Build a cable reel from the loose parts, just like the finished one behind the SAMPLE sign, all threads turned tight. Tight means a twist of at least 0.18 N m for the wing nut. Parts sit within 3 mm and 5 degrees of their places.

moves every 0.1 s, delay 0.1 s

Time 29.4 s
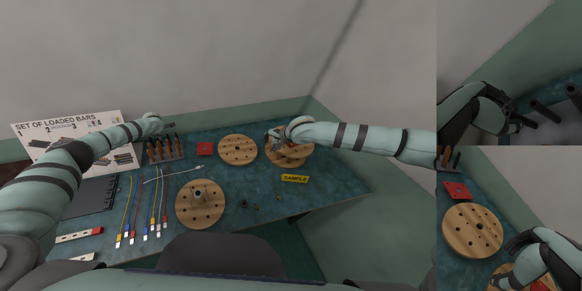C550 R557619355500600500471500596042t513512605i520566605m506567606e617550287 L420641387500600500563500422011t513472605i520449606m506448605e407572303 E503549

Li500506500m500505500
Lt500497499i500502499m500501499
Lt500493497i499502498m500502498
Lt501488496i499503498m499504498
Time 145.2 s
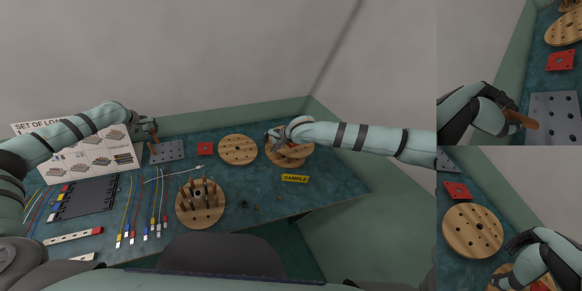C550 R557619355500600500471500596042t513512605i520566605m506567606e617550287 L423615375500600501452500413012t513474605i520450605m505449605e385561288 E503549

L521457473499517500500t501490497
L531475461499524500500m500505498
L539490452499530500500
L542497448499533499500
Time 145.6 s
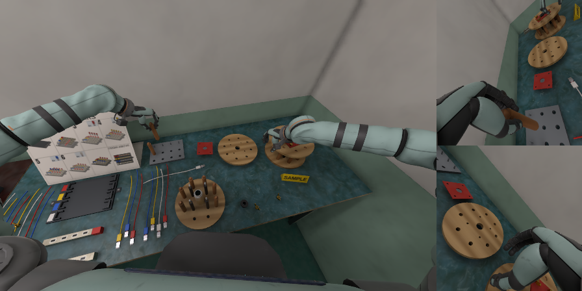C550 R557619355500600500471500596042t513512605i520566605m506567606e617550287 L433600362499600501429500430011t513473604i520450606m505449605e380552284 E503549

L542499447499533499500
L542499447499533500500
L543499447499533500500
L543500447499534499500
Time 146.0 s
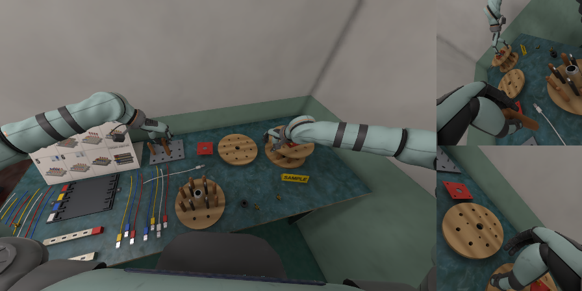C550 R557619355500600500471500596042t513512605i520566605m506567606e617550287 L452600339499600501404499472011t513473604i520450606m505449605e379553282 E503549

L543500447499534499500e512509515
L543499447499533499500e518508521
L543499446499533500500
L543500446499533500500
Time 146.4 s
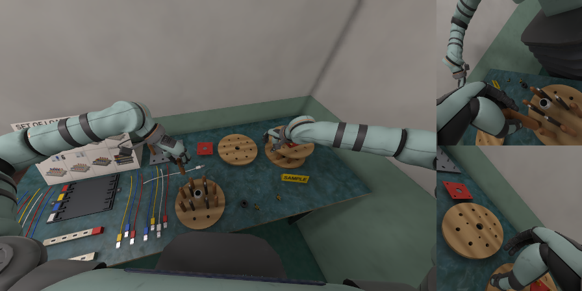C550 R557619355500600500471500596042t513512605i520566605m506567606e617550287 L470600317499600501402499521011t513473604i520450606m505449605e383557288 E503549

L542501448499533499500
L537512454499529499500
L530526461499524500500
L518543476499515500500t500492498i499505498
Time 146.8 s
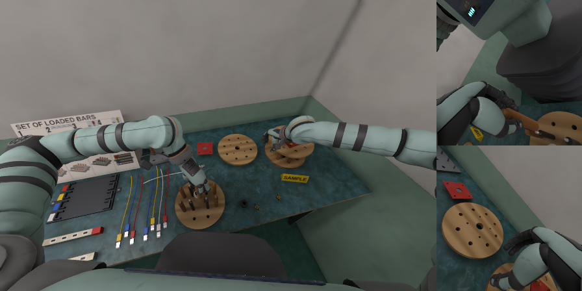C550 R557619355500600500471500596042t513512605i520566605m506567606e616550287 L487605296499600501421499562011t513473604i520450606m505449605e397563300 E503549

L508555489500506499500
L502556495500502499500
L499549497
L498535498
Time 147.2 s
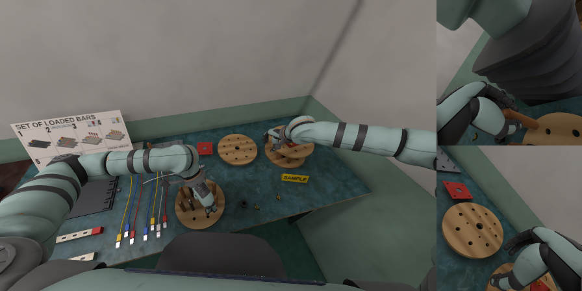C550 R557619355500600500471500596042t513512605i520566605m506567606e617550287 L490628292500600499428500569011t512474605i520451605m505449605e404579298 E503549

L499521499
L500509499t501492498i499503499m500504498
L500502499t501494498i499502499
hold
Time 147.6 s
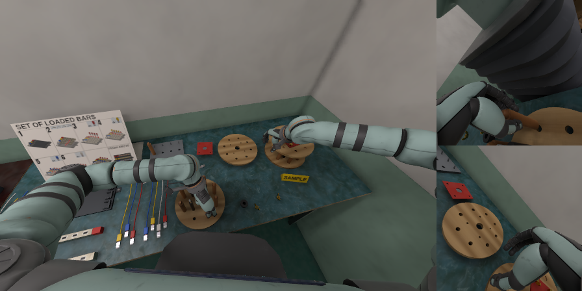C550 R557619355500600500471500596042t513512605i520566605m506567606e616550287 L490637291500600500428500569011t512474605i520451605m505449605e405586294 E503549

hold
Lm500503499
hold
hold
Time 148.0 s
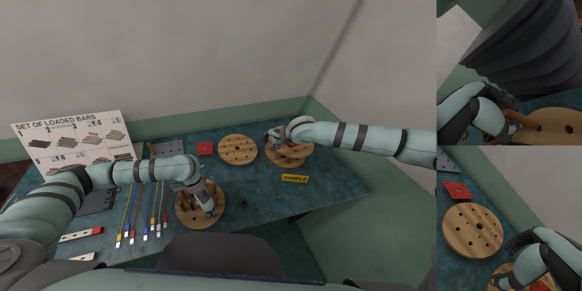C550 R557619355500600500471500596042t513512605i520566605m506567606e617550287 L490637291500600500428500569012t512474604i520451605m505449605e405586294 E503549

L499498500
hold
L499499499
hold
hold
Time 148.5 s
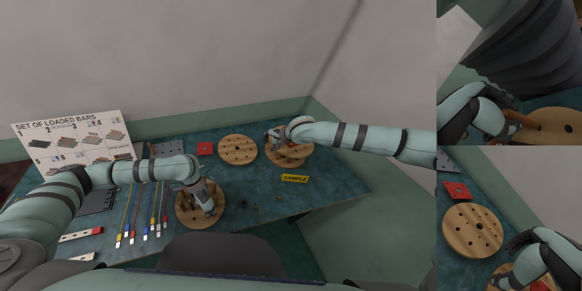C550 R557619355500600500471500596042t513512605i520566605m506567606e616550287 L490637292500600500428500569012t512474604i520450605m505449605e405586294 E503549

L501501499500500498500
L501503499500500496500
L501502498500500497500
L500501498
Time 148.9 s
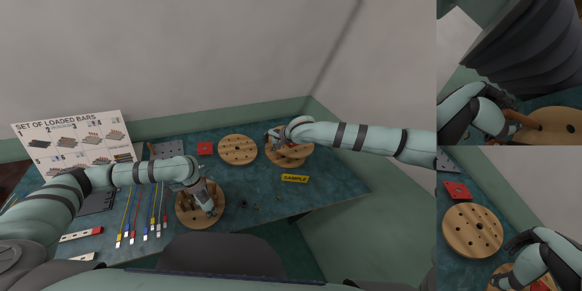C550 R557619355500600500471500596042t513512605i520566605m506567606e616550287 L490638292503600500428502569012t512474604i520450605m505449605e404587293 E503549

L500503499
L500506499
L500507499e501507495
L499507499t500493498m500504498
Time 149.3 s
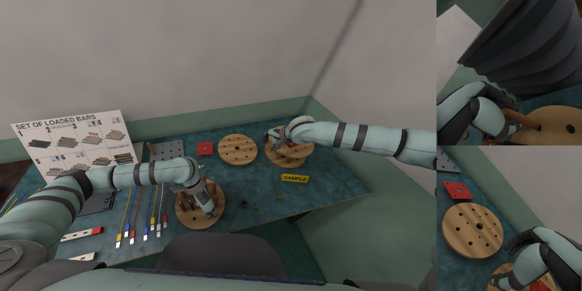C550 R557619355500600500471500596042t513512605i520566605m506567606e617550287 L491639291504600500428503569011t513474604i520451605m505449605e405588292 E503549

L499504499t500492498i499503499m500505498
Lt500494499m500504499
hold
Lt500492498
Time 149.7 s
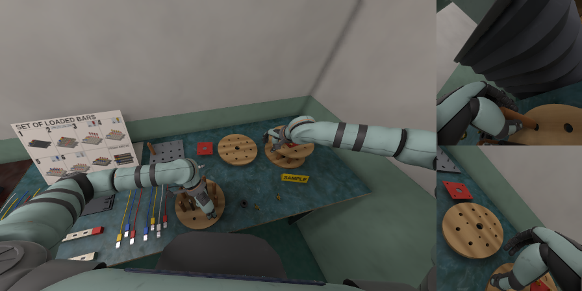C550 R557619355500600500471500596042t513512605i520566605m506567606e617550287 L491642292504600500428503569011t513474604i520451605m506449605e405590291 E503549

L500499499t500490497i500503499m499505498
L500495499
L500490499
L499488499t500494499i500502500m500504499
